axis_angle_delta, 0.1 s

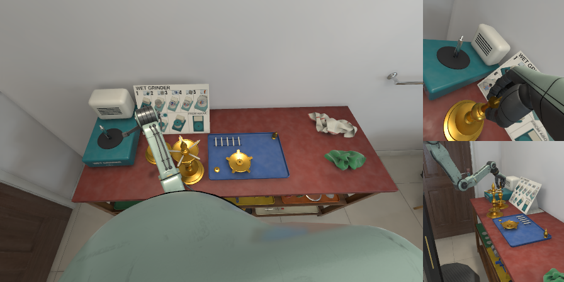R 704 46 207, 0 0 -100, 100 10 0, 16, tips 20 38 148, 31 73 150, 7 73 149, -14 51 67. Base. Head -23 57. Camera 95 -27 939, 50 -22 -84, -40 -92 0

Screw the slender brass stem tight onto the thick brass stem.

position: 0.0 -0.1 0.1; rotation: 0.00 0.00 -1.00 17.5; gripper: 0.1; thumb: 0.1 1.2 -0.3; index: -0.1 -0.7 -0.3; middle: 0.0 -0.5 -0.2; ring: 0.0 0.0 0.0
base: 0.0 0.0 0.0
